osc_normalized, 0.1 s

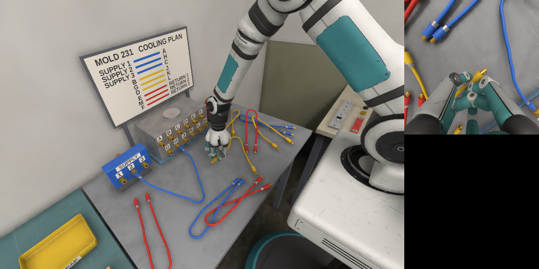R 525 25 68, -4 13 -99, 98 -16 -6, 14, tips 0 -10 148, -13 4 119, 10 15 150, -7 15 148, 20 7 92. Base. Camera 140 459 678, 57 -53 -63, -73 -68 -9

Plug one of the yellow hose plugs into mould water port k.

[0.042, -0.021, 0.001, -0.004, 0.008, -0.176, 0.99, 0.000, 0.000, 0.000, 0.000, 0.000, 0.000, 0.000, 0.000, 0.000, 0.000, 0.000, 0.000, 0.000, 0.000, 0.000, 0.000, 0.000, 0.000]
